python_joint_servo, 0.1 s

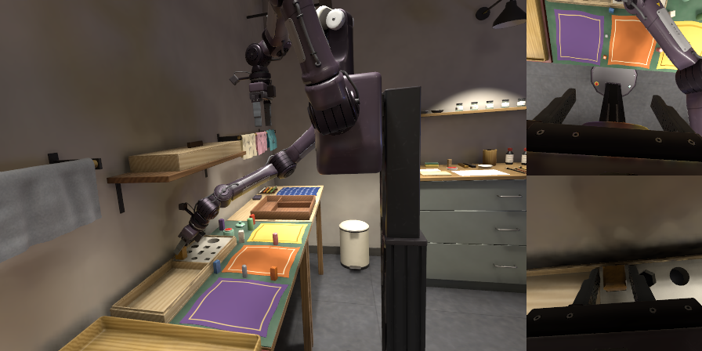R joints 49 3 -72 51 -15 -50 -97, 674 25 75, 65 0 -76, 1 -100 0, 42. L joints 165 19 -111 118 -56 64 -165, 307 21 527, 0 0 -100, 0 -100 0, 110. Torso joints 802. Base. Camera 39 978 519, 28 -95 -17, -96 -27 -7
right.servo_j([0.863, 0.055, -1.255, 0.897, -0.262, -0.873, -1.696])
right.gripper.move(0.042)
left.servo_j([2.880, 0.336, -1.943, 2.051, -0.978, 1.124, -2.876])
left.gripper.move(0.110)
torso.move(0.802)
base.move(0.000, 0.000, 0.000)

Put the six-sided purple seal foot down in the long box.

right.servo_j([0.848, 0.096, -1.190, 1.006, -0.293, -0.946, -1.724])
left.servo_j([2.879, 0.336, -1.942, 2.052, -0.978, 1.123, -2.875])
